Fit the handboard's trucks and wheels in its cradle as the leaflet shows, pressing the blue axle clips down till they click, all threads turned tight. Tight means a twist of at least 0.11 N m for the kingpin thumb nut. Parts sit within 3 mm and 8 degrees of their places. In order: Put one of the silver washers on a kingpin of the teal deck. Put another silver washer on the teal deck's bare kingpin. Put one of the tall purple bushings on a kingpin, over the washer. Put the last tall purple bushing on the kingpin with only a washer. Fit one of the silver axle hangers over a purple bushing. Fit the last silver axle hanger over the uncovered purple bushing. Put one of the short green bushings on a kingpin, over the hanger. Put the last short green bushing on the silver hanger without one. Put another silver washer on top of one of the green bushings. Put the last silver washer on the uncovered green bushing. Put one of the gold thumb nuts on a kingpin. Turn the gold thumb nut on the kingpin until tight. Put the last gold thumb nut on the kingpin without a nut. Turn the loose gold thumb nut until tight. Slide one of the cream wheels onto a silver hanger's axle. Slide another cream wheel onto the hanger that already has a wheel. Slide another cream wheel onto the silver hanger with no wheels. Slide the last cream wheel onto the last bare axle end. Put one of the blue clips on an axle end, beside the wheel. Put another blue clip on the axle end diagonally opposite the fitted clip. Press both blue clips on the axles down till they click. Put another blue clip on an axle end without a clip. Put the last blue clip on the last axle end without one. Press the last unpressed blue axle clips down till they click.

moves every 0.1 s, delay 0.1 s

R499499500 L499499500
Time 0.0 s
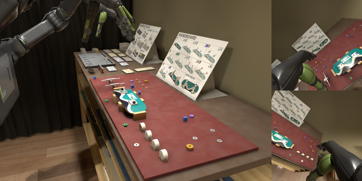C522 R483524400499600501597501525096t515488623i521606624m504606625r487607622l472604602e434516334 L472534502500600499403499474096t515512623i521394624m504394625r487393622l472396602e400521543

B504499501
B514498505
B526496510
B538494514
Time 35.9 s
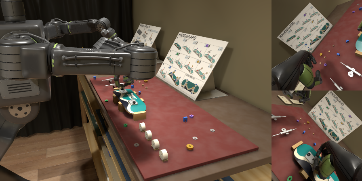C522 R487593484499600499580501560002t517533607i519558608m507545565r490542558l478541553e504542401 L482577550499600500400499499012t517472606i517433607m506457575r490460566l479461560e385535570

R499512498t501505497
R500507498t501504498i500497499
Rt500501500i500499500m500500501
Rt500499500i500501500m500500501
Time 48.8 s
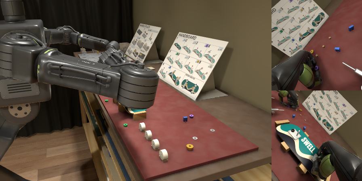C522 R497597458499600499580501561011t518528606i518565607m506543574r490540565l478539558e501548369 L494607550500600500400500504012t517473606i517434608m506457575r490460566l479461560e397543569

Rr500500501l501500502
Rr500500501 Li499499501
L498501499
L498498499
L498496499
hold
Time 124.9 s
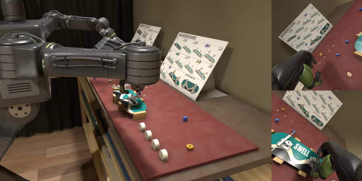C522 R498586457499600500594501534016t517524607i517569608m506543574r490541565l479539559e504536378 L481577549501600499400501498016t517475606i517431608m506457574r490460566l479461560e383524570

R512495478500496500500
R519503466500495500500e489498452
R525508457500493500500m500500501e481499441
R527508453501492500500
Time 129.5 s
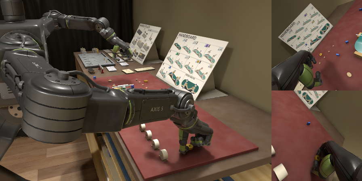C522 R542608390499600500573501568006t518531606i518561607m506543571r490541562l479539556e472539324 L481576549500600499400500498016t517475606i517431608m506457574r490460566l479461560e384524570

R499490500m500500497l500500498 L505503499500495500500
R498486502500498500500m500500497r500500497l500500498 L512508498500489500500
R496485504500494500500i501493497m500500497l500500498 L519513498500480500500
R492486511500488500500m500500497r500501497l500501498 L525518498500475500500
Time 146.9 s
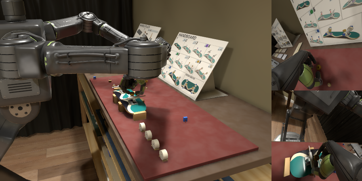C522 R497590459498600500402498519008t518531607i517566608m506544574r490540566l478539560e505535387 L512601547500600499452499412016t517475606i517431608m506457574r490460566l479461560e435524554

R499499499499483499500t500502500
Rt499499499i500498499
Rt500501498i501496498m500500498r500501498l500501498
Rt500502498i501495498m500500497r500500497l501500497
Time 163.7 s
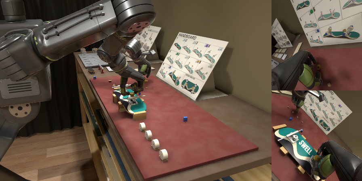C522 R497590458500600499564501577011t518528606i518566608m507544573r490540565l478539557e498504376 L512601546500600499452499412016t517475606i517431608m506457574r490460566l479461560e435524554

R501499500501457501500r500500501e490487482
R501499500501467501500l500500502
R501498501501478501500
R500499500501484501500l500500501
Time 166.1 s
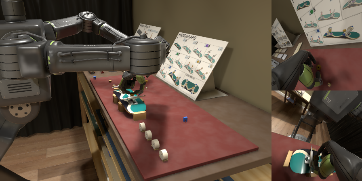C522 R496590459499600500400499504006t518532606i518563607m507543571r490540563l479539557e505534391 L512601546500600499452499412016t517475606i517431608m506457574r490460566l479461560e435524554

R500500499499520500500i501495498m500500497r500500497l501501498
R501500498500535500500t500506498i500494498m500500497r500500497l500500498e500500469
R501500498500548500500t501506497m500500497l500500498
R500500497500554499500i501494498m500500497r500501497l500500498e493491453
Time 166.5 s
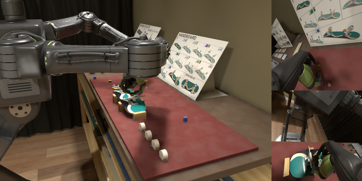C522 R497590459499600499413500550005t517532606i518563607m506543567r490540560l479539554e504534379 L512601546500600499452499412016t517475606i517431608m506457574r490460566l479461560e435524554

R500501497500555499500t502506497m500500497l500501498
R500500497501550500500l500501498e490482466
R499500498501541500500m500501498r499501499e491475477
R499500498500536500500
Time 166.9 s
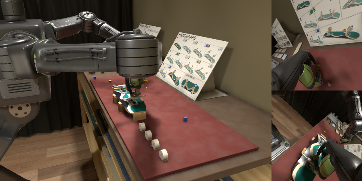C522 R497590459499600499467501595006t517532606i518563607m506544564r490541557l479541552e501526364 L512601546500600499452499412016t517475606i517431608m506457574r490460566l479461560e435524554

R499500498500534500500r500501499l500501499
R499501498500532500500
R498501498500531500500e499498498
R498501498500531500500m500501499r499501499e502515498
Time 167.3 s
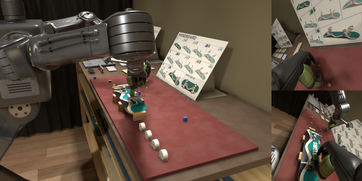C522 R497590458499600499515501599006t517532606i518562607m506544563r490542556l478542551e499519362 L512601546500600499452499412016t517475606i517431608m506457574r490460566l479461560e435524554

R498501499500534500500
R499500499499538500500
R498500499499542500500
R498501500500548499500
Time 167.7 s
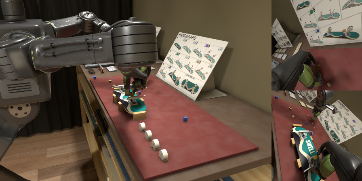C522 R497590458499600499565501576006t517532606i518562607m506545563r490542556l478542551e501523367 L512601546500600499452499412016t517475606i517431608m506457574r490460566l479461560e435524554

R498501500500553499500e511504551
R498501500499557500500
R498501501499558500500e505503562
R498501501499557500500e498489561
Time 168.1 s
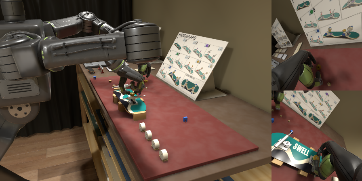C522 R496590458499600501600501505006t517532606i518562607m506545563r490542556l478542551e504525389 L512601546500600499452499412016t517475606i517431608m506457574r490460566l479461560e435524554

R498501501498556500500e492478556
R499501501498557501500e489480548
R499501501499556501500e487482541
R499500501499546500500i501495499r500501500e487481531
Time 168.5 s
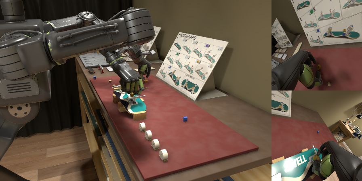C522 R496590458500600500566500424006t517532606i518562607m506545563r490542556l478542551e500516409 L512601546500600499452499412016t517475606i517431608m506457574r490460566l479461560e435524554

R500500501499535500500i500496499e490488522
R500500501500519501500t501502499i500498499r500500499
R500500500500504501500t500499500i500501500r500499500
R500500499500490501500t500497501i500502500
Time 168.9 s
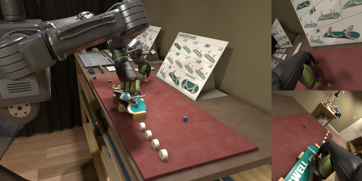C522 R496590459500600500547500412007t517532606i518563607m506545563r490542556l478542551e497513414 L512601546500600499452499412016t517475606i517431608m506457574r490460566l479461560e435524554

R499499499500478501500i500502500
R498498498501464500500t500498500
R499498498501451500500m500499505r500498502l500499501e502486477
R499499497500445500500t501499500m500499506r500499506l501498505
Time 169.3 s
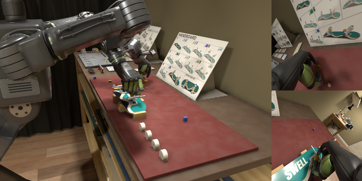C522 R496590459500600500589501455010t517529606i518565607m506545565r490541557l478541552e498509408 L512601547500600499452499412016t517475606i517431608m506457574r490460566l479461560e435524554

R500499497500444500500m500500506r500499505l500499504e503488462
R500499498500444500500m500500506l500499503
R501499499500444500500i499501501m500499505r500500502l500500502e502496447
R501499499500444500500m500499504r500500502
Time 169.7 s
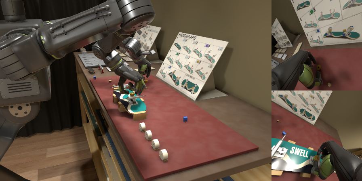C522 R497590459499600499597501526011t517528606i518565607m506544572r490540562l478540556e499505389 L512601546500600499452499412016t517475606i517431608m506457574r490460566l479461560e435524554

R500499499501445500500r500500502l501500502e496501445
R500499499501449501500r500500502
R500499499501453501500r500500502l500500502
R501499500501460501500r500500502l500500502e490485488
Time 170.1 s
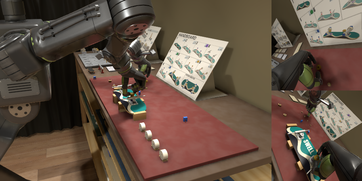C522 R497590458499600499551501586011t517528606i517566608m506543574r490540564l478539558e497505371 L512601546500600499452499412016t517475606i517431608m506457574r490460566l479461560e435524554

R502498500501471500500r500500502
R501498501501479500500
R500499500501482500500e496488508
R501499500500483500500e503507498
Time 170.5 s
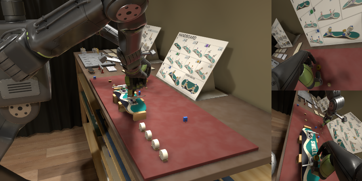C522 R497590458499600500516501599011t517528606i517566608m506543574r490540566l478539559e494497373 L512601546500600499452499412016t517475606i517431608m506457574r490460566l479461560e435524554

R501499500500482500500
R499500500500480500500e513543479
R498499500501473500500e515559479
R499499499500467500500e514564488
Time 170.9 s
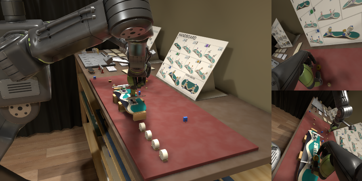C522 R497590459499600499485501599011t517528607i517566608m506543574r490540566l478539559e499514366 L512601546500600499452499412016t517475606i517431608m506457574r490460566l479461560e435524554

R500499499500464500500e511557501
R499500500500457500500
R499499501500449500500
R498499502501444500500
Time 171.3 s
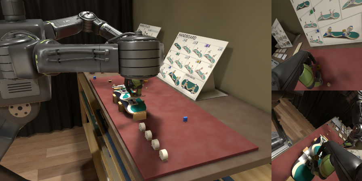C522 R497590459499600499422500563011t517528607i517566608m506543574r490540566l478539559e503532372 L512601546500600499452499412016t517475606i517431608m506457574r490460566l479461560e435524554

R498499501501444500500t500505500
R498499501500453500500
R498499500499465499500e502498536
R499499499499481499500
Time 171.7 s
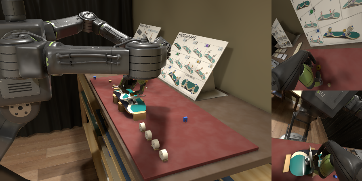C522 R497590459498600500400498506007t518532607i517566608m506543574r490540566l478539559e505535389 L512601546500600499452499412016t517475606i517431608m506457574r490460566l479461560e435524554

Rt500498499i500498499
R499499499500499499500t500500498i501495498m500500498r500500498l501500498
Rt500501498i501495498m500500497r500500497
Rt500502499m500500497r500500497l501500497
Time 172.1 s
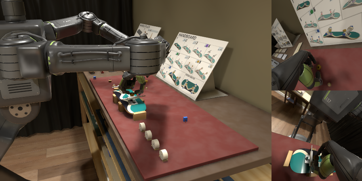C522 R496590459499600499400499504006t518532605i518563607m506543572r490540564l479540558e505535391 L512601546500600499452499412016t517475606i517431608m506457574r490460566l479461560e435524554

R500499499500500500500t500503499m500500497r500500497
R500499499500501500500i500496499m500500497r500500497l500500498
R500500499500511500500t501504499i501495499l500501498
R500500499500523500500t501505498m500500498r500501498
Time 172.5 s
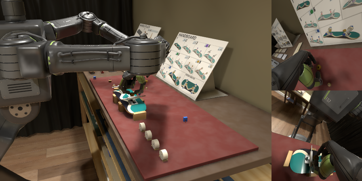C522 R497590459499600499401499510006t517532606i518563607m506544568r490540561l479540555e505535389 L512601546500600499452499412016t517475606i517431608m506457574r490460566l479461560e435524554

R500500498500538500500t501506498i501494498e499499466
R501500498500550500500t501507497i501493497r500501499l500500499
R500500497500556500500t501508497m500501499r500501499e492490452
R500501497500556500500i501492497r500501498l500500499
